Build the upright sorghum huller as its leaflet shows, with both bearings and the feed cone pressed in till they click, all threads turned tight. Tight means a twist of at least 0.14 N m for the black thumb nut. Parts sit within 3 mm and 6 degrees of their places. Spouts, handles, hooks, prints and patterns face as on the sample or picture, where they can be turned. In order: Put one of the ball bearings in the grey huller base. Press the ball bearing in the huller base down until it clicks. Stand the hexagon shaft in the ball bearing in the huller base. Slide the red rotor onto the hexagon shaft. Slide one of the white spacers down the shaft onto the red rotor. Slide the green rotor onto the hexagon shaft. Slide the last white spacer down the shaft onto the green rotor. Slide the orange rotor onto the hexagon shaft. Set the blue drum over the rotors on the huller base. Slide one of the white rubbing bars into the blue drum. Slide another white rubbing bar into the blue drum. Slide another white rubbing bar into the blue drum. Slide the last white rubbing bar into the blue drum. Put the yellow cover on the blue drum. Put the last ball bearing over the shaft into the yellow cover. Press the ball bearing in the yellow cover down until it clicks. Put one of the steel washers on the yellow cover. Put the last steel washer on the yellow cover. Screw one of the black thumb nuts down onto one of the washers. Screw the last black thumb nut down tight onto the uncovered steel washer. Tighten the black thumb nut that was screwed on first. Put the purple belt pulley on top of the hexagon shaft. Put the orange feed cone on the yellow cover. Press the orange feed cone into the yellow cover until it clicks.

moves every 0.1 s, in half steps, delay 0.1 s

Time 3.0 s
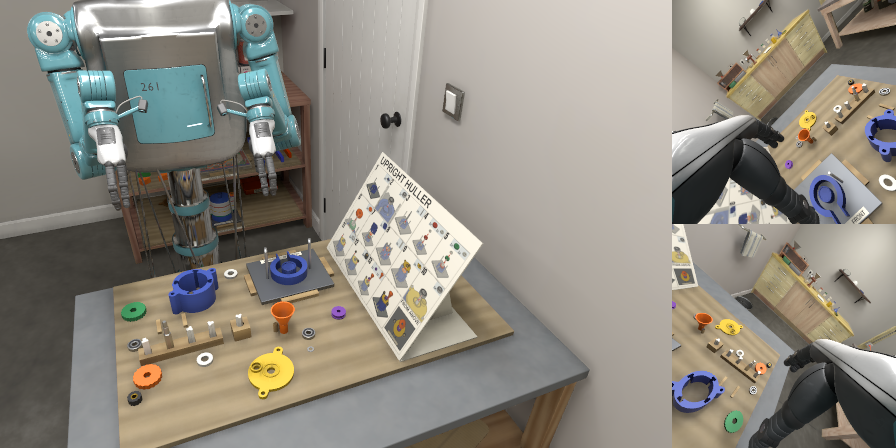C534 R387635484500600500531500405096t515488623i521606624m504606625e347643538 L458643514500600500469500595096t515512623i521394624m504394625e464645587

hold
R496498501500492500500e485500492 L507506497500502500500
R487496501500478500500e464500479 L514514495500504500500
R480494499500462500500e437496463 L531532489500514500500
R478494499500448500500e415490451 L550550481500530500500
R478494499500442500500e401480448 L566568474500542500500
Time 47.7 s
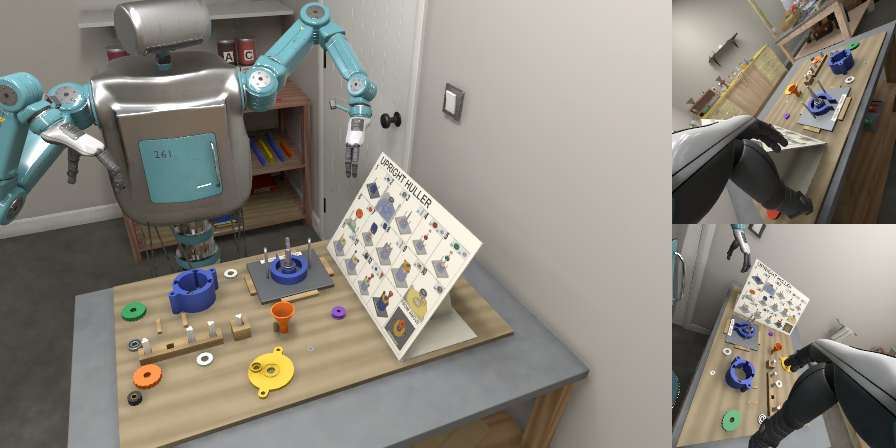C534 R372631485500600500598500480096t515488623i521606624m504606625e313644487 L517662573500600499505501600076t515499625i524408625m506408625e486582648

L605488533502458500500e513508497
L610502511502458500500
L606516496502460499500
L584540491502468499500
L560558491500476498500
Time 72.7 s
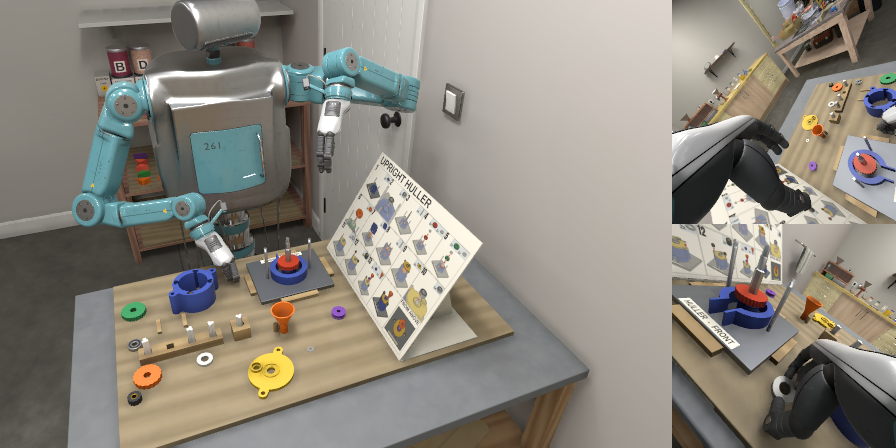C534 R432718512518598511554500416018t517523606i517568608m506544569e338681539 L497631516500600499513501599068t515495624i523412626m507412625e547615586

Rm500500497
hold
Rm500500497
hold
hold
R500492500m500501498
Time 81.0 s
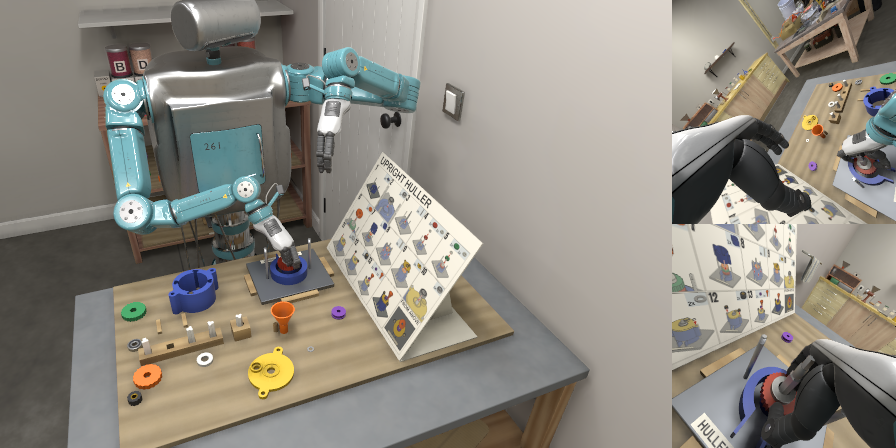C534 R472703510519597514554501416028t516517607i516577607m506544576e378669513 L497631516500600499513500599068t515495624i523412626m507412625e547615586

R493466496i500499500m500500502
R479446491m500500501e491480477
R468434486m500500497e484474472
R463432483m500500495e480474473
R466444486m500499496e483480477
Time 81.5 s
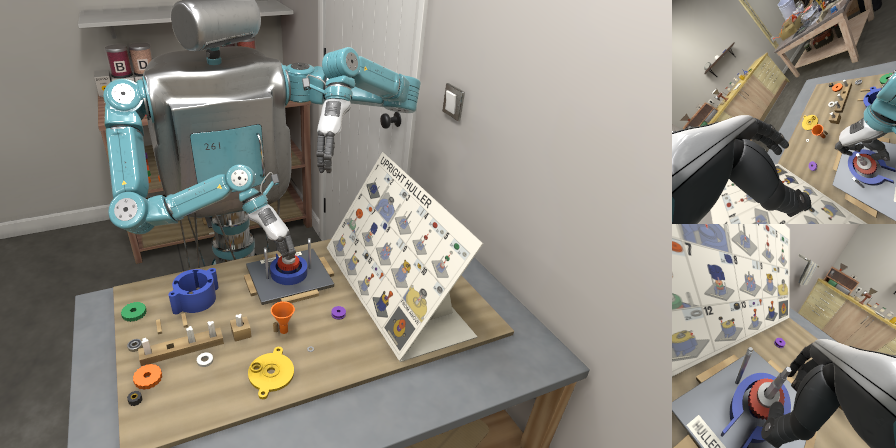C534 R468693509519597514554501416027t516518607i516576607m506544579e376666509 L497631516500600499513501599068t515495624i523412626m507412625e547615586

R476460490e487486485
R487478495e494490492
hold
hold
hold
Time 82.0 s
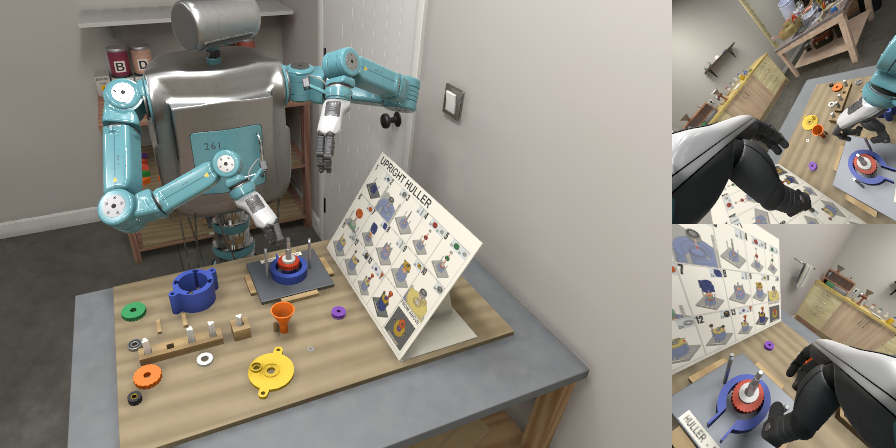C534 R463684507519597514554501416027t516518607i516576607m506543575e373662506 L497631516500600499513501599068t515495624i523412626m507412625e547615586

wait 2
Rt501499504i500503506m500500504
Rt502491512i501513514m499505522
Rt502481516i503523516m499528543
Rt497475512i505523510m500552543
R500498500t499480505i506515503m501552527
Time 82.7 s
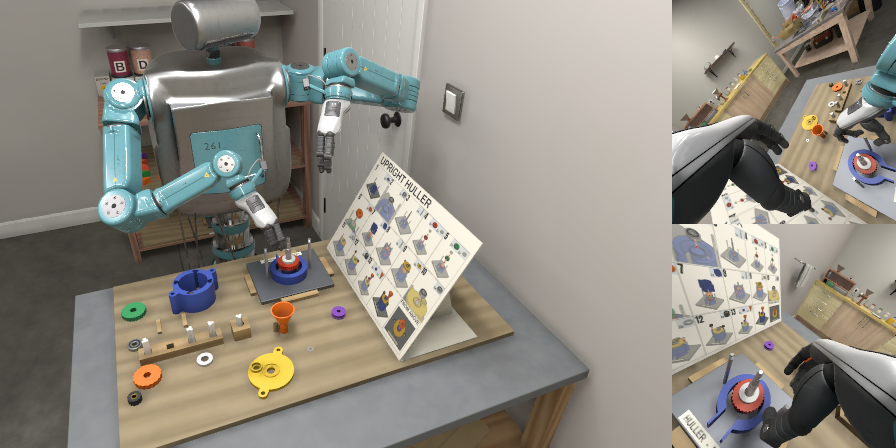C534 R463684507519597514554502416045t518509618i517590622m505549599e373662506 L497631516500600499513500599068t515495624i523412626m507412625e547615586

Rt499489500i505506500m502537508
Rt500495499m501518500
hold
hold
Rm500501500
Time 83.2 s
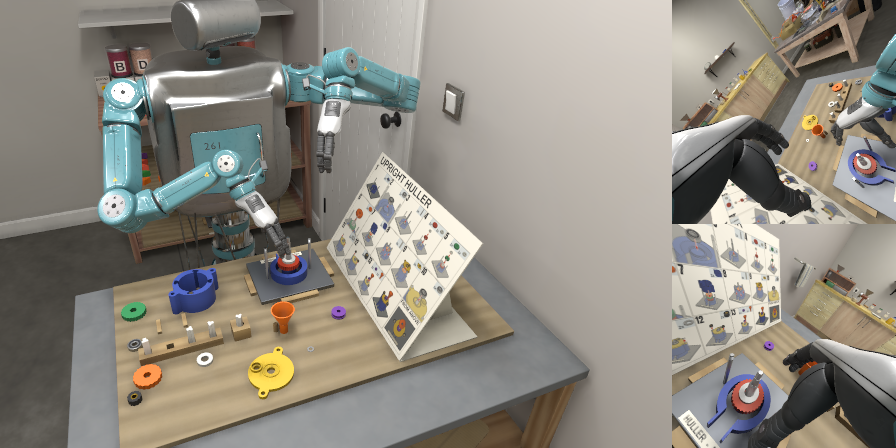C534 R463684507519597514554501416096t516488623i524605624m506605625e373662506 L497631516500600499513501599068t515495624i523412626m507412625e547615586

R497502497t500504501i500494501m500495500
R485504492t500509501i500488501m500490500
R464506486500502502500i500488500m500488500
R436510475497504503500t499506500i500496499m500494500
R414514465497504505500t499506500i500498500m500495500
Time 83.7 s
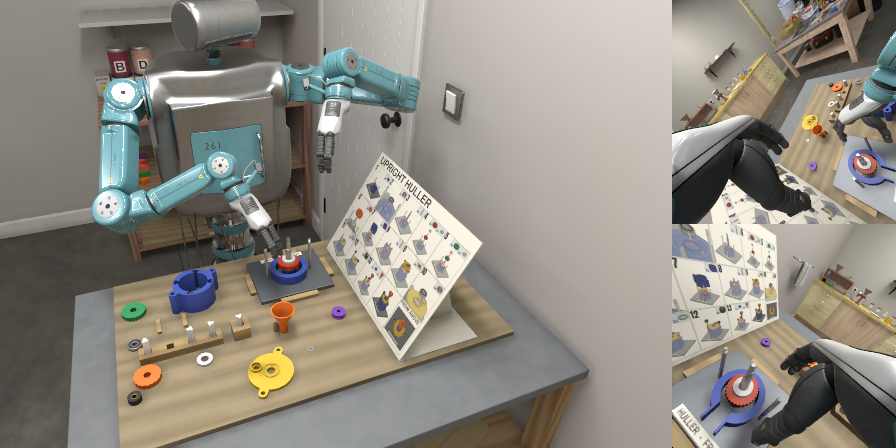C534 R458684505518597513553502415083t516496624i523593625m506595625e370663506 L497631516500600499513501599068t515495624i523412626m507412625e547615586

R397516459497506505500i500498500m500498500
R389518456496508507500t500502500i500499500m500499500e390482503
R389518456494508509500t500501500m500499500e389472507
R389518456494508509500t500501500e392466514
R387518455496508509500
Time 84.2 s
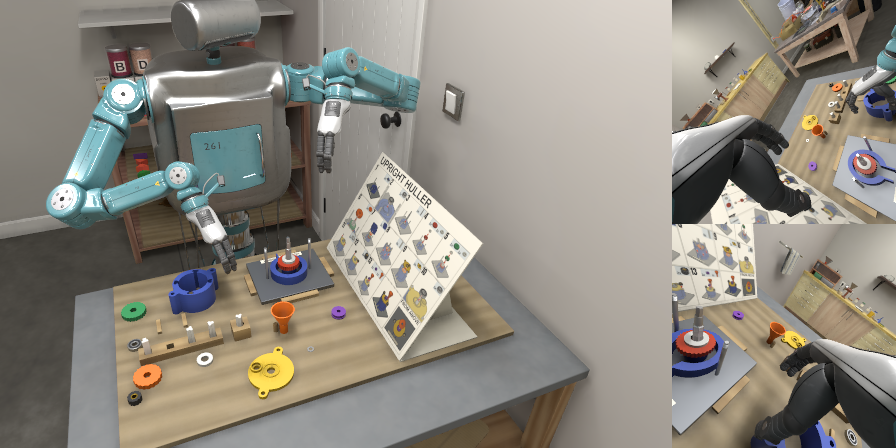C534 R430689494513599508548500412077t515501624i523592625m506593625e343660507 L497631516500600499513501599068t515495624i523412626m507412625e547615586

R387518455496508509500
R389520456496508509500
R389522456496508509500
R390524454495508511500
R393530457496506509500
